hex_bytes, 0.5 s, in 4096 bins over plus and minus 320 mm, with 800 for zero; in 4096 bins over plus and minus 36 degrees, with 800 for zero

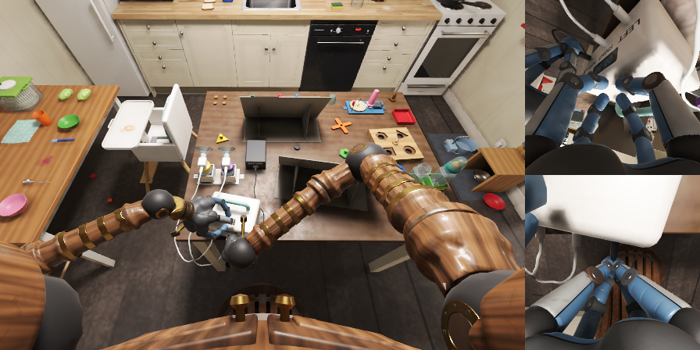R -80 900 227, -9 96 26, 68 25 -69, 1, tips 0 -6 182, 6 2 182, 0 14 182, -8 4 183. L -136 803 314, 52 84 16, -83 46 33, 23, tips 0 20 177, 22 0 178, 0 -22 179, -22 0 179. Base. Head 0 57. Camera 938, 0 84 54, 100 0 0

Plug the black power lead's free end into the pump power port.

8037F480C800800800FFF800800800800800800800800800800800800800800800800800800C0D800800800800800800800800800800800800800800800800800
